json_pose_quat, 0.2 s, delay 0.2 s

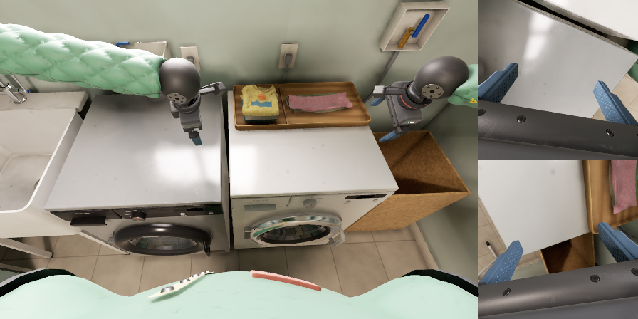R 612 -430 214, 31 2 -95, 95 6 31, 110. L 592 128 224, 31 3 -95, -94 -17 -31, 110. Base. Head 0 56. Camera 133 -3 723, 55 0 -83, 0 -100 0
{"right": {"position": [0.612, -0.430, 0.214], "rotation": [0.105, 0.675, 0.721, 0.114], "gripper": 0.110}, "left": {"position": [0.592, 0.128, 0.224], "rotation": [0.110, -0.759, 0.633, -0.110], "gripper": 0.110}, "base": [0.000, 0.000, 0.000], "head": [0.001, 0.977]}

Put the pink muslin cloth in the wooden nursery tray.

{"done": true}
